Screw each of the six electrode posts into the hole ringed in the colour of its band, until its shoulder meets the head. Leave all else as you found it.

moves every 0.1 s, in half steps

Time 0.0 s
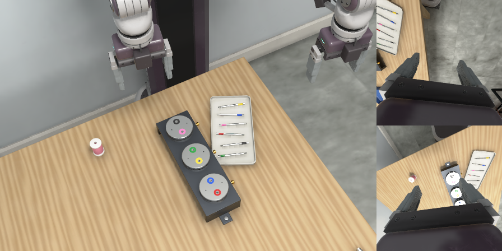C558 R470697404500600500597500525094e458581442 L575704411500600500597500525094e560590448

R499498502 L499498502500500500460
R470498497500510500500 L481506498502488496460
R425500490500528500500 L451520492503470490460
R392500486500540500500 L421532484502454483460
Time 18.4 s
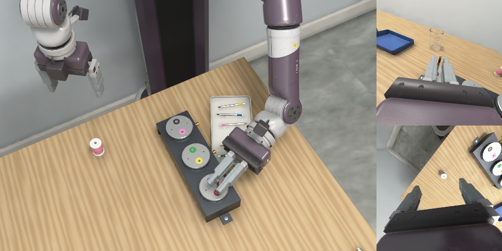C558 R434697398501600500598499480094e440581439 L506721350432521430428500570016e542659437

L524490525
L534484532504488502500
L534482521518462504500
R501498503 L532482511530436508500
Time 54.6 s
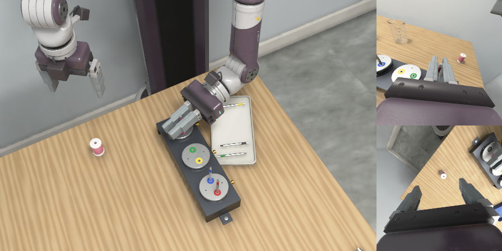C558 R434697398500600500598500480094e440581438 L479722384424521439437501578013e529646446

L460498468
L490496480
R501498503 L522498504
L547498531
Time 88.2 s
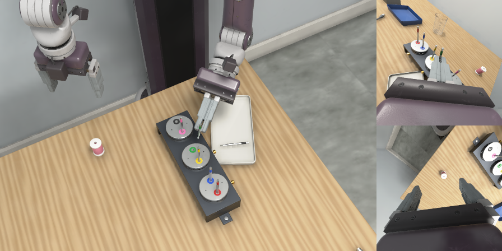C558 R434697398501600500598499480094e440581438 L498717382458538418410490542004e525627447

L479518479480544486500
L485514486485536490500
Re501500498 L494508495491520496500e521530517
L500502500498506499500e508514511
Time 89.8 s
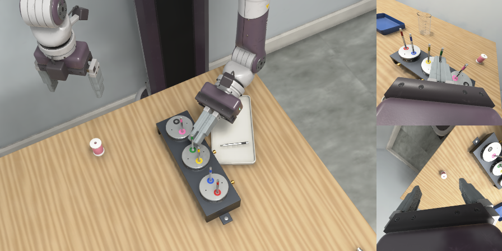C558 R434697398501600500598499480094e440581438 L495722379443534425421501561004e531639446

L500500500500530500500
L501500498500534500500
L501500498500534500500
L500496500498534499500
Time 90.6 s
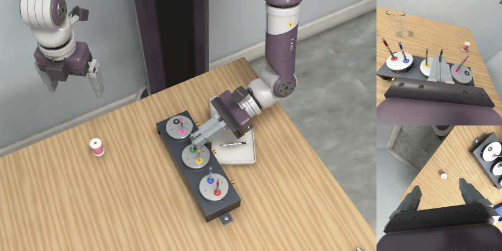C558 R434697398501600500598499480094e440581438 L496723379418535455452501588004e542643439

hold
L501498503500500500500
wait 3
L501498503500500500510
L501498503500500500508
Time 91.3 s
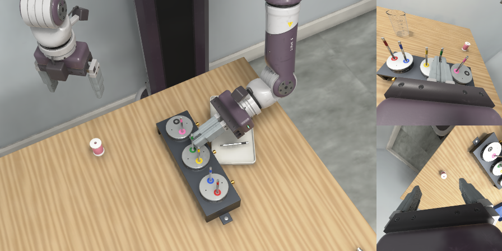C558 R434697398501600500598499480094e440581438 L496723379418535455452501588004e541643439

L501498503499500502500
L492494498494490513500
L486492493486480524500
L487494498487484518500
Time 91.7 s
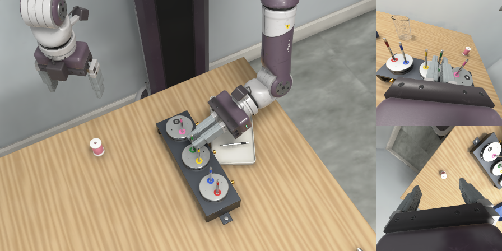C558 R434697398501600500598499480094e440581438 L494722378419525448446501584012e540647440

L490496506494492508500
L478496494
L458498476
L444498464
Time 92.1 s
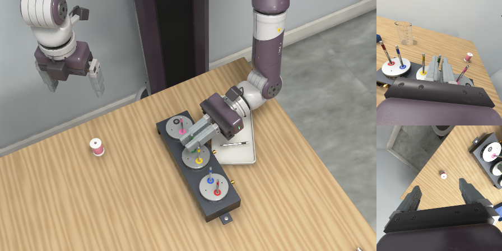C558 R434697398501600500598499480094e440581438 L489721375420521444443501582013e536649441

L436498463
L457498470
L491498482
L526498506
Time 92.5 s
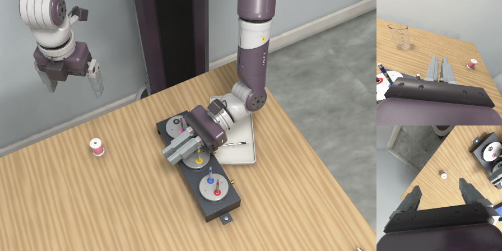C558 R434697398501600500598499480094e440581438 L481721368419521444443501582012e531652439

L552498530
L564498537
L563498535
L537498529
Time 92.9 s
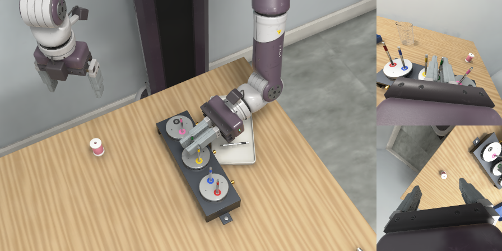C558 R434697398501600500598499480094e440581438 L492721375420521444443501582012e539649440

L504498524
L476498504
L455498478
L446498465
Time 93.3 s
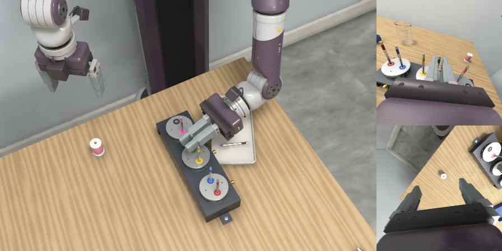C558 R434697398501600500598499480094e440581438 L489721375420521444443501582013e536649441

L438498463
R499498502 L458498471
L491498482
L526498506
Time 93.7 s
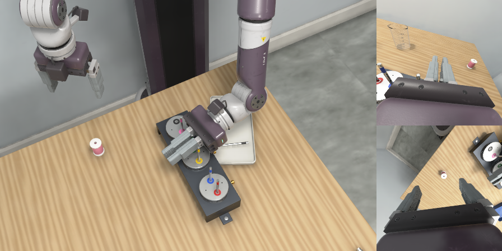C558 R434697398501600500598499479094e440581438 L481721368419521444443501582012e531652439

L553498528
L564498537
R504498502 L564498537
L539496530
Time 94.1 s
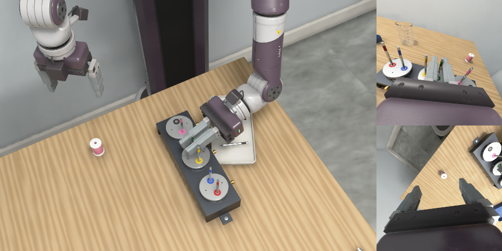C558 R434697398501600500598499480094e440581438 L492722375420521444443501582012e538649441

L506498525
L476498504
L455498478
L446498465
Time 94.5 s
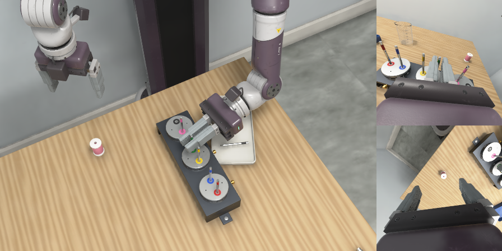C558 R434697398501600500598499480094e440581438 L489721375420520444443501582013e536649441

L439498464
R501498503 L458498471
L491498482
R501498503 L526498506
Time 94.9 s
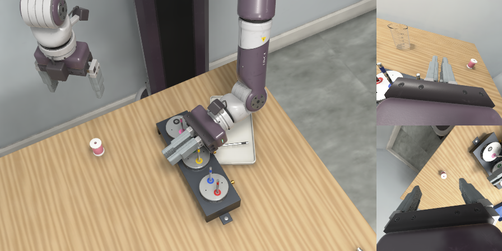C558 R434697398501600500598499479094e440581438 L481722368419521444443501582012e531653439

L553496528
L564496537
R504498502 L563498535
R501498503 L539498530
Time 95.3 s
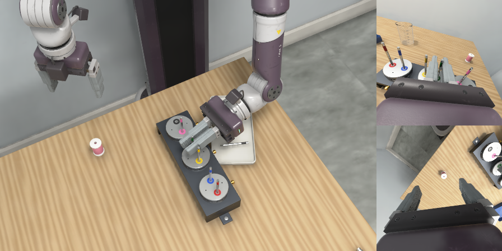C558 R434697398501600500598499480094e440581438 L492722375420521444443501582012e538649441

L506498525
L476498504
L455498478
R499498502 L446498465
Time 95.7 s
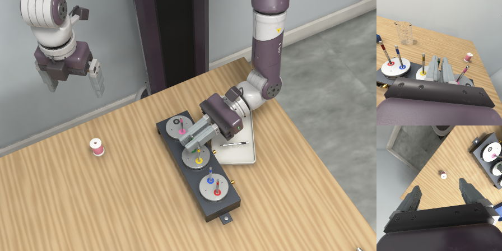C558 R434697398501600500598499480094e440581438 L489722375420521444443501582013e536649441

L439498462
R499498502 L458498471
L491496482
L529498505
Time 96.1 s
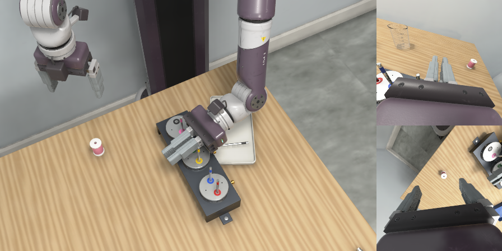C558 R434697398501600500598499479094e440581438 L481721368419521445443501582012e531652439

L553498528
L562498537
R504498502 L561498534
L539498525
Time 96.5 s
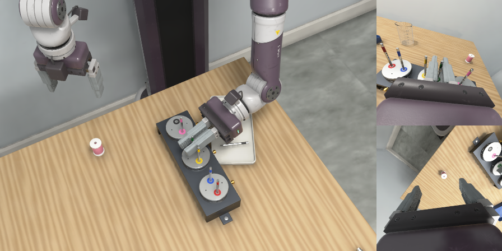C558 R434697398501600500598499480094e440581438 L491722375420521444443501582012e538650441

L516498517500500500487
L502498510
L497498505
R501498503
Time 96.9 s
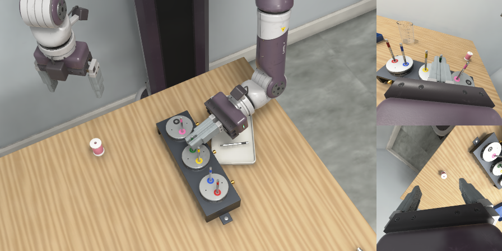C558 R434697398501600500598499480094e440581438 L493722377420521444443501582004e539649441

L502498501500502500500
L499496502500512500500
L499496502500524500500
L498496504499530502500
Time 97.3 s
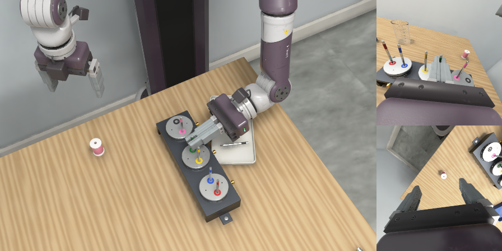C558 R434697398501600500598499480094e440581438 L493722377415521453452500587004e541650440

L498496504497530501500
L498496504497530501500
L498496504499528502512
L499496502500518500500
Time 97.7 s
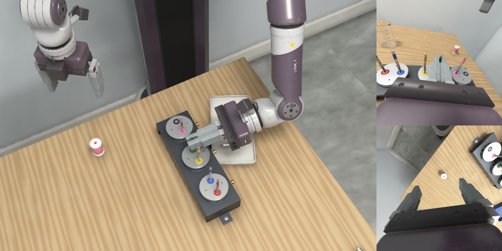C558 R434697398501600500598499480094e440581438 L493722378406521474474500597012e544656436

hold
L501498503
hold
hold
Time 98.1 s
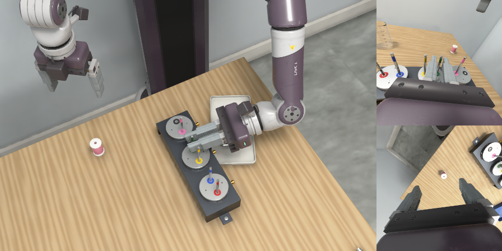C558 R434697398501600500598499480094e440581438 L492722378405522477476500597016e544657435

L525494508
L545488513500496500500
L539486506504480495500
L528486498514460489500
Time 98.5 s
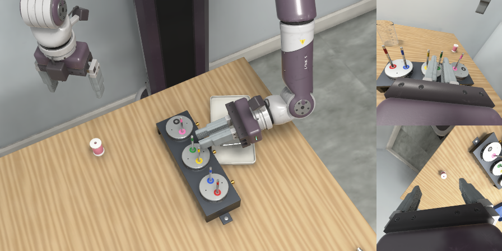C558 R434697398501600500598499480094e440581438 L499720379407523470469499595016e547652437

L521488493522434486500
L523492489527414486500
L527494491528404493500
L531496495528400502500
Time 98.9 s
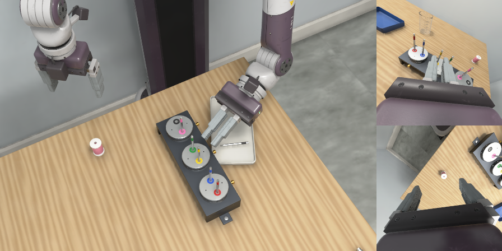C558 R434697399501600500598499479094e440581438 L504717376441538429420488559016e538633446

L532498502527408513500
L531500506526420528500
L529504509535432543500
L525508512545442555500
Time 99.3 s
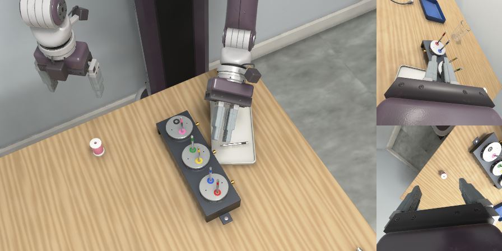C558 R434697398501600500598499480094e440581438 L511718377481551416408462498016e527625452

L525512517555442557500
L525516521561438554500
L524514525559440544500
L520514523555444533500
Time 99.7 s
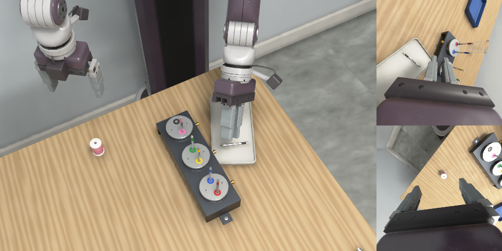C558 R434697398501600500598499480094e440581438 L516722381489577437442444441016e528617451

Re501500498 L518514522555442529500e504492487
L523518526559430524500e505506480
Re502502501 L525518527560428518500e506516469
L522520524551438509500
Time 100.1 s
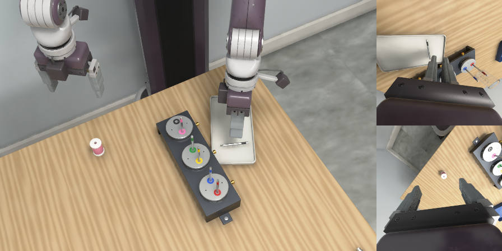C558 R434697398501600500598499480094e440581438 L520725386495594467484467407016e529617446

L512526517538458514500
L499538511524484534500
L490544506512502553500
L486542502507508563500
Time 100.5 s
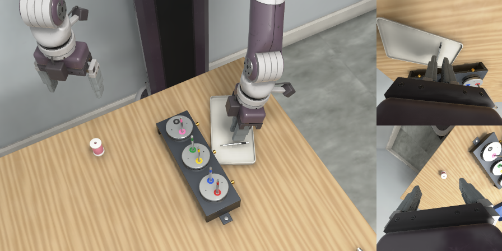C558 R434697398501600500598499480094e440581438 L521734389476597493510495401016e536627440

L487530498505506560500
L495512497499504535500
L500502500497502512500
hold
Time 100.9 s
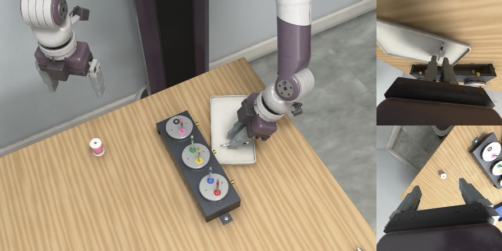C558 R434697398501600500598499480094e440581438 L519738389450587496507500400016e544638438

hold
hold
hold
hold
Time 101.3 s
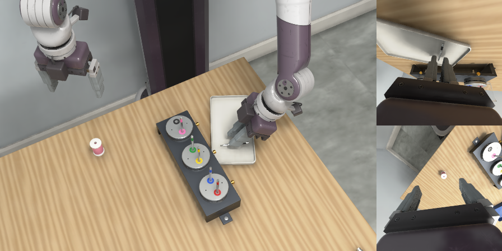C558 R434697398501600500598499480094e440581438 L519738389450587496508499400016e544638438

L501506503
L501514503
L502516501
L501512503
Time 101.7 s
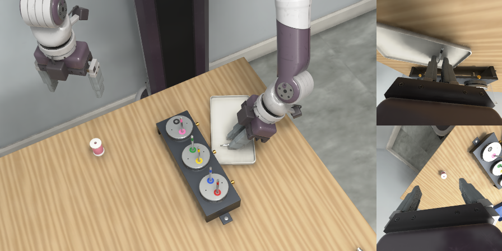C558 R434697398501600500598499480094e440581438 L519741389450587496507499400016e544640438

L501506503500498500500
L501502503
hold
L502500501
hold
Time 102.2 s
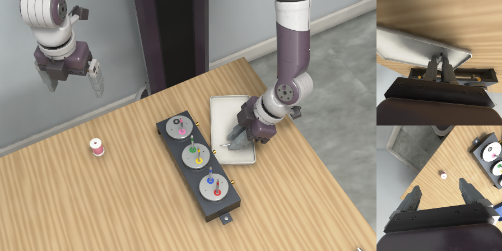C558 R434697398501600500598499480094e440581438 L519742389450587495508499400016e544641438

hold
L499498502
L499498502500500500484
hold
L501498503
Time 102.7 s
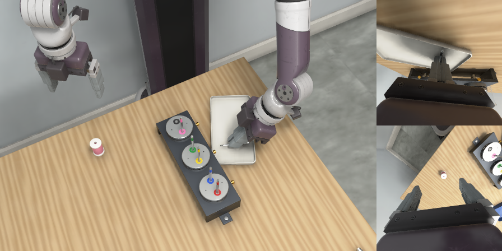C558 R434697398501600500598499480094e440581438 L519742389450587495508500400003e544641438

hold
hold
hold
L504482502498500490500
L506468501497498479500
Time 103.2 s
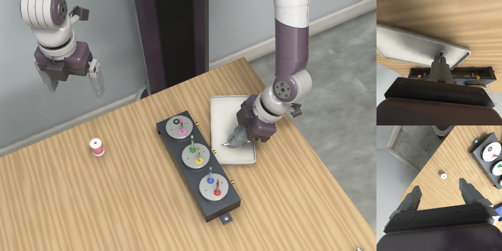C558 R434697398501600500598499480094e440581438 L520740389455589494509498400003e543639438

L512468503497496454500
L516468503494494433500
L511462501488496441500
L502458501485504462500
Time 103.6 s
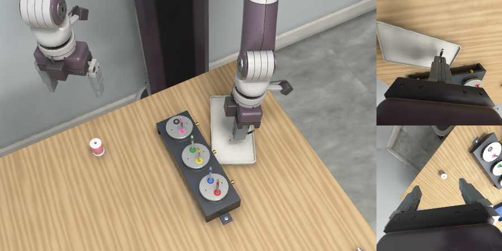C558 R434697398501600500598499480094e440581438 L522732389493599487509487401003e532624440

L487458509473530478500
L472460522457556488500
Re501500498 L471468524460554492500e492470558
L481480517472536493500
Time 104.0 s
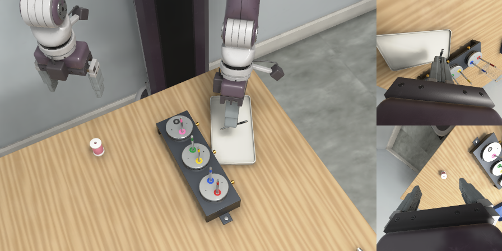C558 R434696399501600500598499480094e440581438 L517725393493592462474462411003e528614450

L485488513478526494500
L484490510480524495500
L481490511480524495500
L485488513481524493500
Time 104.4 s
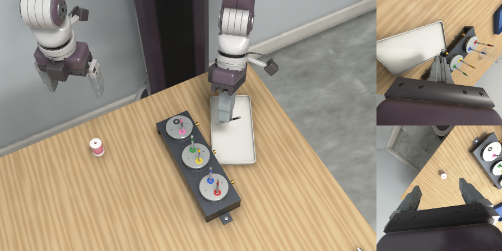C558 R434697398501600500598499480094e440581438 L513723395489586451456451424003e527613456

L481484517473532487500
L469476523455552478500
L458470528440568469500
L450470531432570461500e481520513
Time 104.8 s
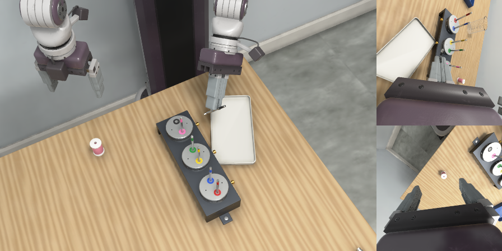C558 R434697399501600500598499480094e440581438 L505717399478567429423444471003e525614463

Re498496495 L449472527435566455500e471524482
Re498500499 L453480520444560451500e469524467
L456490508454558452500e480524473
L459502498470558457500e502520472
